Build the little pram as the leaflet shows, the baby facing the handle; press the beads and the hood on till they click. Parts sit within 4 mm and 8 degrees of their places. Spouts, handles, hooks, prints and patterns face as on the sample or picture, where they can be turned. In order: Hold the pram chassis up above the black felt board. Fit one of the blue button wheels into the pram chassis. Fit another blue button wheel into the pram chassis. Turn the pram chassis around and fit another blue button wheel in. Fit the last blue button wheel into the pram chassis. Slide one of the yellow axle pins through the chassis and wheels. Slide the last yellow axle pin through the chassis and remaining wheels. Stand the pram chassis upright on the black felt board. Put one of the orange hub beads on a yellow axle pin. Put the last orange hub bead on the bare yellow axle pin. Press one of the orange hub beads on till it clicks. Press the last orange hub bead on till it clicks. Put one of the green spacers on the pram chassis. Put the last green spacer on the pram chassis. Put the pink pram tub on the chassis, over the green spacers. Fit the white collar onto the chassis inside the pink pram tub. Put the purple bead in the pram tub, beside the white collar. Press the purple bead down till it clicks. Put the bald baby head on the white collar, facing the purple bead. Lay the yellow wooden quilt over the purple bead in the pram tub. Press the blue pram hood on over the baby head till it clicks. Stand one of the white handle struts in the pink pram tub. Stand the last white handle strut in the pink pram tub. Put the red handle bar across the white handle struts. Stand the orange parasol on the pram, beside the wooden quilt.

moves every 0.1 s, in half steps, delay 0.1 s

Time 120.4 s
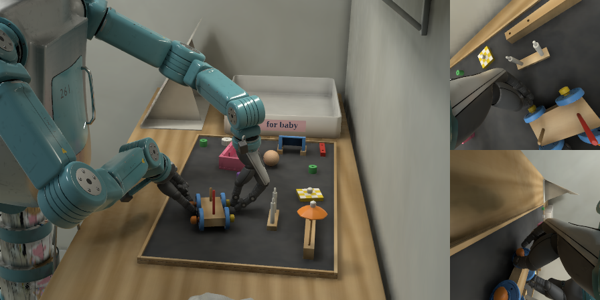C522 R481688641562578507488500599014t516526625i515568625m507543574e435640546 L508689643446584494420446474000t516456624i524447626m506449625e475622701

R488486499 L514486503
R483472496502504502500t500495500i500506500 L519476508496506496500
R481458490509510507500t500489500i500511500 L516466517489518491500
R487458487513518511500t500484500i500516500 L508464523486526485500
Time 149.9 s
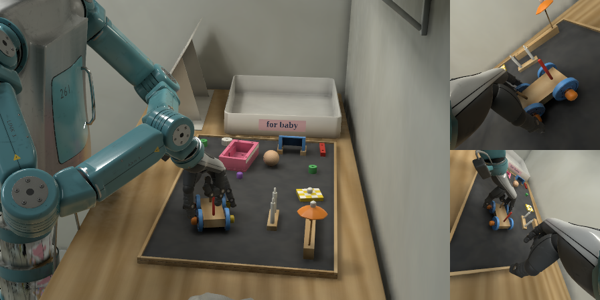C522 R491665589500600500568500573039t515509624i515584626m506544574e421635528 L493688640501600493401500489064t515505624i515398625m506455563e458641714

hold
hold
hold
hold
hold
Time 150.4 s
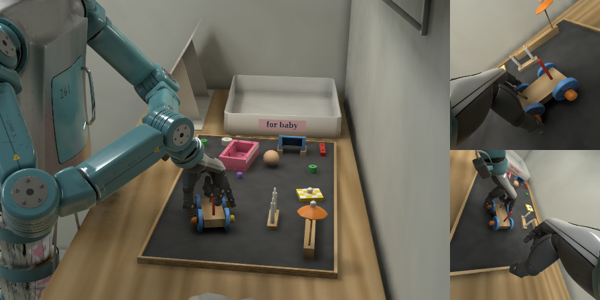C522 R491665589500600500568500573039t515509624i515584626m506544574e421635528 L493688640501600493401500489064t515505624i515398625m506455563e458641714

Lt501468501i501531504
Lt501466500i501533503
Lt501465500i501533503
R500500500
hold
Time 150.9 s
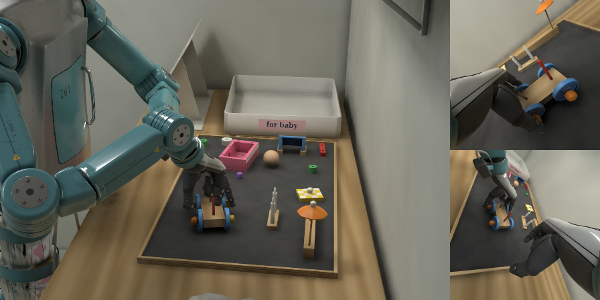C522 R491665589500600500568500573039t515509624i515584626m506544574e421635528 L493688640501600493401500489063t515505624i515400625m506455563e458641714

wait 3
Lt502458498i502538501
Lt503443492i503554497
Lt503441491i503556496
Lt503440490i503557495
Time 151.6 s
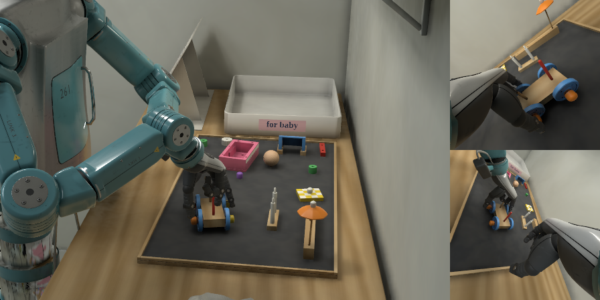C522 R491665589500600500568500573039t515509624i515584626m506544574e421635528 L493688640501600493401500489062t515505624i515400626m506455563e458641714

Lt504441490
Li505558495
hold
Lt503442490
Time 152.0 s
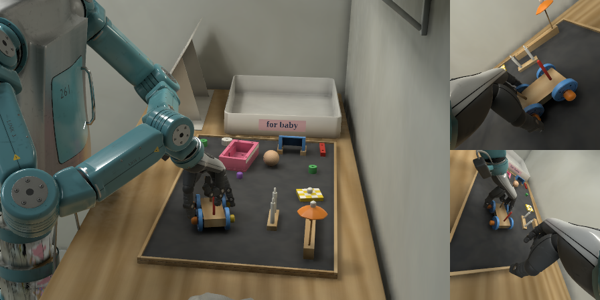C522 R491665589500600500568500573039t515509624i515584626m506544574e421635528 L493688640500600493401500489061t515503624i515399625m506455563e458641714

L500504502500500500500t503443490
Lt501465499i501537503
Lt501494501i500506502
Lt501501500i500499500
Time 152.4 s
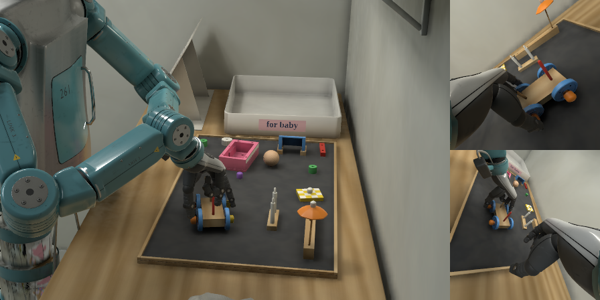C522 R491665589500600500568500573039t515509624i515584626m506544574e421635528 L493688641500600493401499489061t514503624i516398625m506455563e458641714

Lt501501500i500499500
Lt500501500i499499499
Lt500501501i500499500
Lt500505499i500498499m500501503
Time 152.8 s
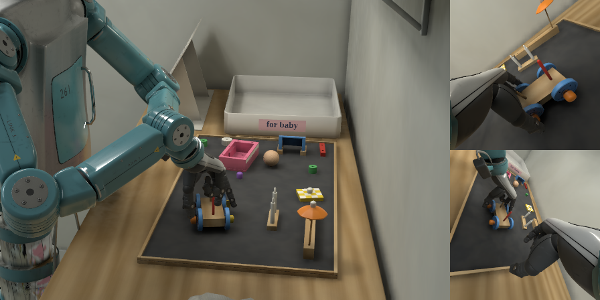C522 R491665589500600500568500573039t515509624i515584626m506544574e421635528 L493689641500600493401500489066t515506624i516395624m506455563e458641714

Lm500502507
Lt500503499i499500500m500502507
Lt500501500m500501507
Li499502501m500500505
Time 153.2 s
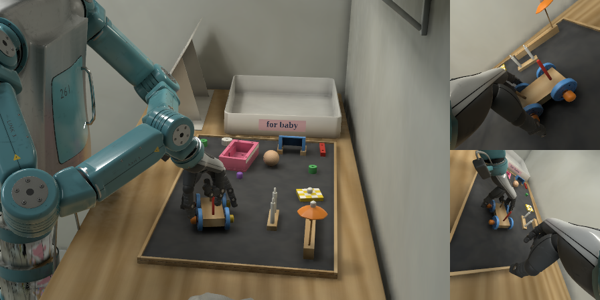C522 R491665589500600500568500573039t515509624i515584626m506544574e421635528 L493689641500600493401500489071t515511623i516394623m506457569e458641714

hold
Li500502501m500499502
Li500503501m500499502
L500498500t500502499i500501500
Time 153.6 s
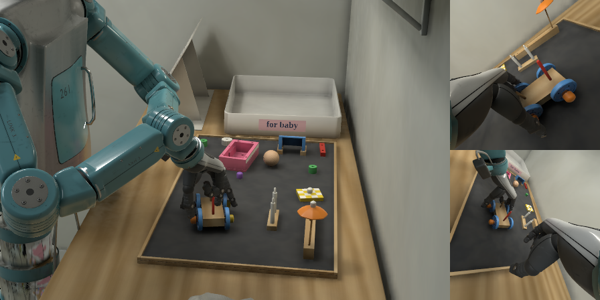C522 R491665589500600500568500573039t515509624i515584626m506544574e421635528 L493689641500600493401500489070t515511623i515395624m506457574e458641714

L500492500
L500480500t500496501i500503501
L500466502t500496501e512486503
L500460504e514484503
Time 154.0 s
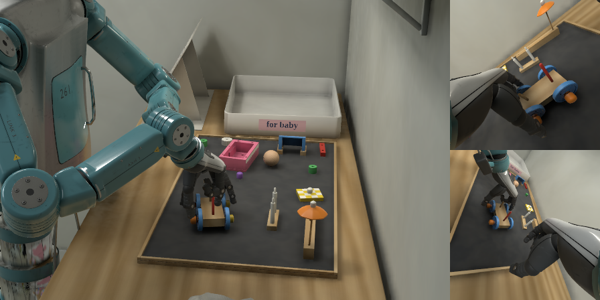C522 R491665589500600500568500573039t515509624i515584626m506544574e421635528 L493684641500600493401500489067t515509624i515397625m506456575e459640715

L500464502e512488501
L500474502
hold
L500496500
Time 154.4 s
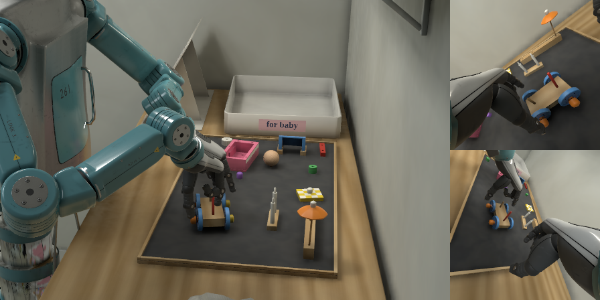C522 R491665589500600500568500573039t515509624i515584626m506544574e421635528 L493679641500600493401500489066t515508624i515398625m506456575e461638715

hold
hold
L500482500
L500466500
L500472500
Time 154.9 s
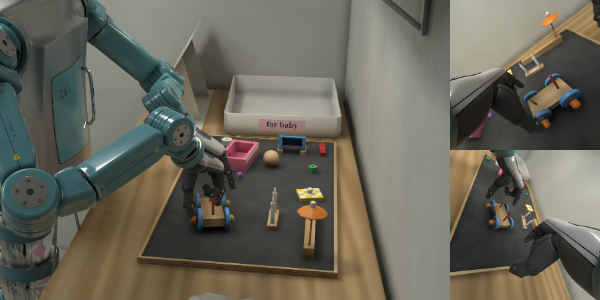C522 R491665589500600500568500573039t515509624i515584626m506544574e421635528 L493676641500600493401500489066t515508624i515398625m506456575e461638715

hold
hold
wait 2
Lt500501500i502499500m499499511
Lt500503500i506497500m498490532
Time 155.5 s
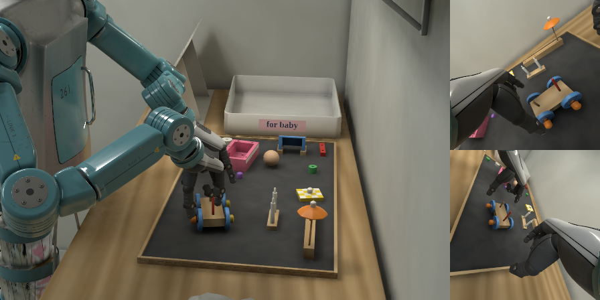C522 R491665589500600500568500573039t515509624i515584626m506544574e421635528 L493674641500600493401500489066t515508624i515398625m506456575e462637714

Lt500504499i507496499m499461546
Li506497499m501441536
Lm502454517
Li502497499m502473502
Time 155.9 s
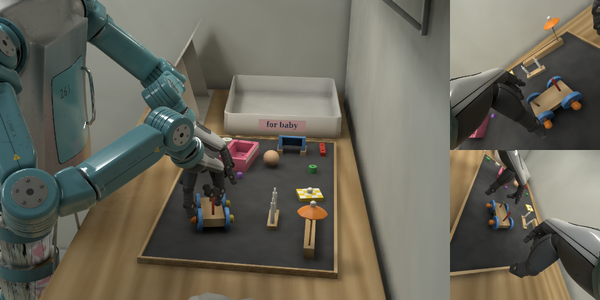C522 R491665589500600500568500573039t515509624i515584626m506544574e421635528 L493674641500600493401500489093t515512623i523397625m505411625e462637714

Lm501489500
Lm500494500
hold
hold
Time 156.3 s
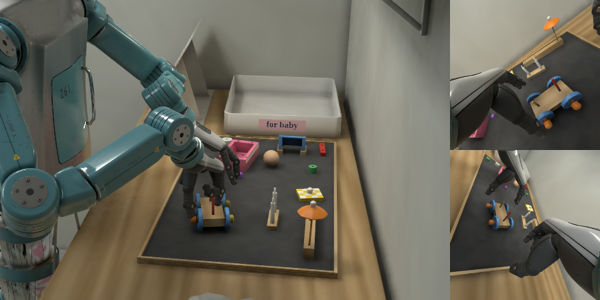C522 R491665589500600500568500573039t515509624i515584626m506544574e421635528 L493674641500600493401500489096t515512623i524396625m507394625e462637714

L509500507t500494501i500501500m500502500
L518502516t500488502i500507501m500507500
L533502531500502500500t500484501i500510500m500512500
L546504544502504500500t500487500m500512500
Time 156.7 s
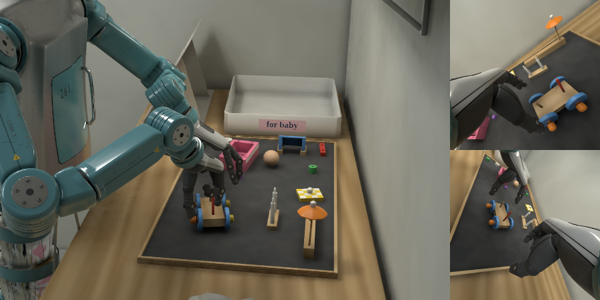C522 R491665589500600500568500573039t515509624i515584626m506544574e421635528 L495674644500600493401499489088t515504624i523404627m506398625e462636716

L555504551502504500500t500489500i500503498m500512500
L557504553t500488500i500506499m500512500e503472546
L560502554502504500500t500486500i500511500m500512500
L560504556t500487500i500511500m500512500
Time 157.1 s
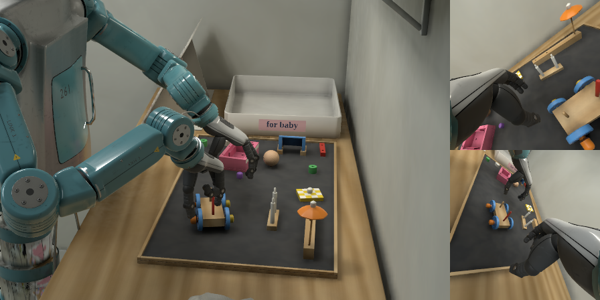C522 R491665589500600500568500573039t515509624i515584626m506544574e421635528 L509675656500600495400500493056t515485625i523414626m506416625e462630727

L560506556502504500500t500491500i500511500m500512500
L560504556t500498500i500512500m500510500
L560504554502504500500t500498500i500505500m500505500
L560504554502504498500i500506500m500503500
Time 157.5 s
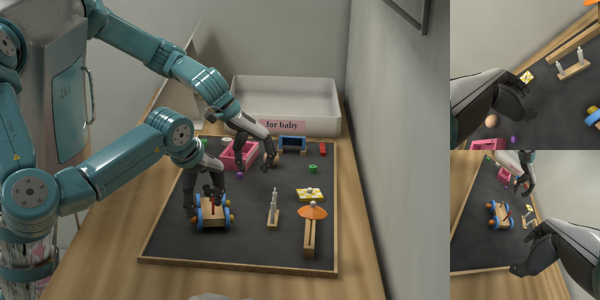C522 R491665589500600500568500573039t515509624i515584626m506544574e421635528 L520676667500600496400499495036t515478625i524426626m506428625e462627732

L560504554502504498500t501492498i500504499m500504498
L558504555502504500500t500499500i500503500m500501500
L560504556502504500500t500493498i500504499m500504499e507478511
L560504554t499503501i501500500m500499501
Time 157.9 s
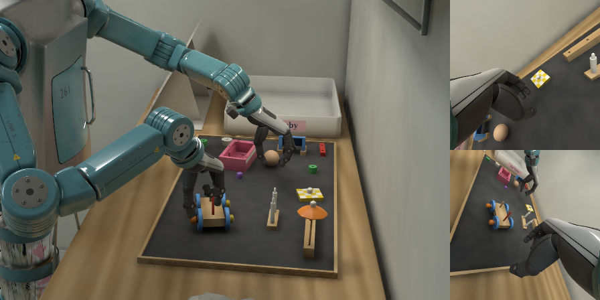C522 R491665589500600500569500573039t515509624i515584626m506544574e421635528 L535677680500600498400500499028t515474624i523431625m506431625e462622737

L560504554500504500500i500499500
L558504555502504500500t500504501
L560502556502504498500
L560504554502504498500
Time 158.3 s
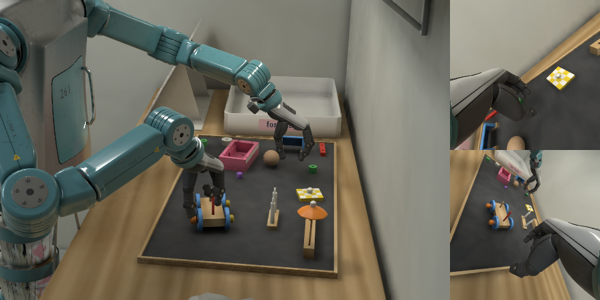C522 R491665589500600500568500573039t515509624i515584626m506544574e421635528 L546677691499600499400499501031t515476624i524430625m506430625e464619737

L558506555502504500500
L553510549
L540522536502502500500
L522532520
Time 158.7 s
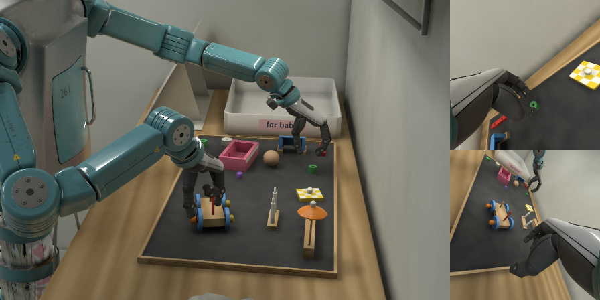C522 R491665589500600500569500573039t515509624i515584626m506544574e421635528 L559680702499600500400499504031t515476624i524430625m506430625e469618731

L509528509
L502520502
hold
hold
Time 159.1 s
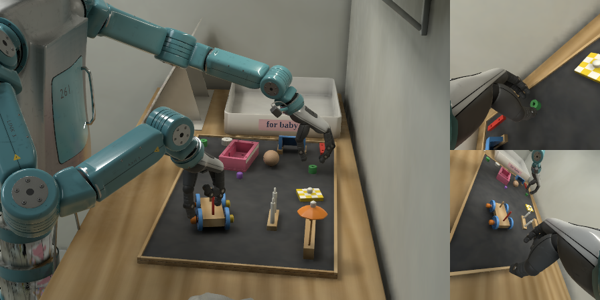C522 R491665589500600500568500573039t515509624i515584626m506544574e421635528 L560685703499600500400499504031t515476624i524430625m506430625e469619728

hold
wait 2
L500516502500500498500
L500530502
L500532500
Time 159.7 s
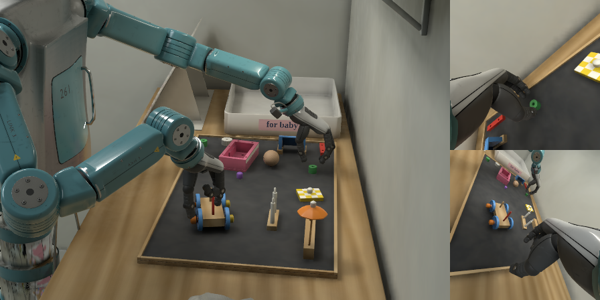C522 R491665589500600500568500573039t515509624i515584626m506544574e421635528 L560687704500600500400500504031t515476624i523430625m506430625e469621727

L502524500
L500516500
hold
hold
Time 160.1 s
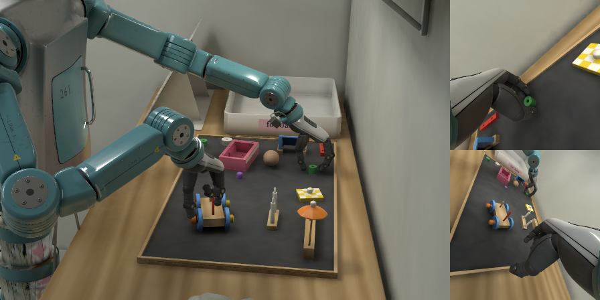C522 R491665589500600500568500573039t515509624i515584626m506544574e421635528 L560692704500600500400500504031t515476624i523430625m506430625e469622725

Lt500497500i500502500m500503500
Lt500494500i500504500m500505500
Li500504500m500505500
Lt500495500i500504500m500505500
Lt500496500i500504500m500505500
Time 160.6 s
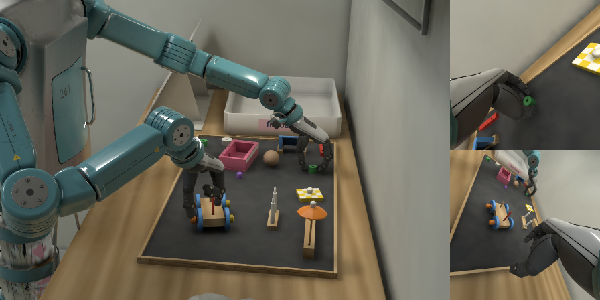C522 R491665589500600500568500573039t515509624i515584626m506544574e421635528 L560692704500600500400500504022t515471624i523434625m506435625e469622725

Lt500496500i500504500m500505500
Lt500501500i500504500m500501500
hold
Lt500495499i500501500m500503499
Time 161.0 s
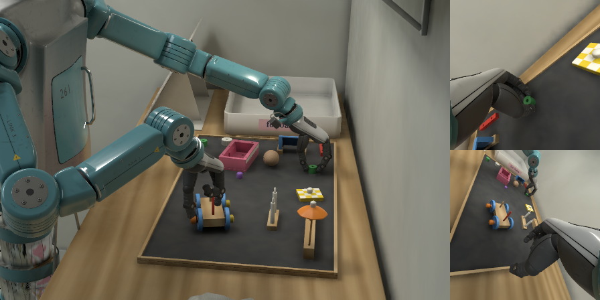C522 R491665589500600500568500573039t515509624i515584626m506544574e421635528 L560691704500600500400500504017t515470625i524437625m506438626e469622725

Lt501489497i500501499m500505498
Lt501491498m500504498
Li500502499
Lt500493498i499503499m500505498
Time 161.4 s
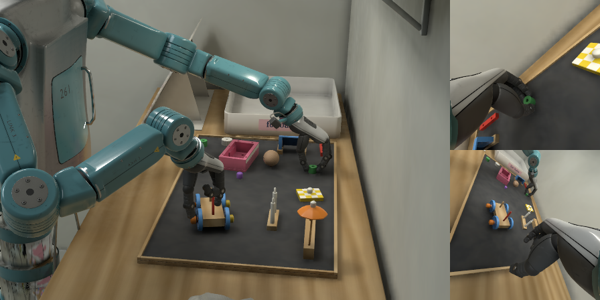C522 R491665589500600500568500573039t515509624i515584626m506544574e421635528 L560691704500600500400500504016t516468624i524437625m507438625e469622725

hold
hold
L500486500
L500470498500502500500
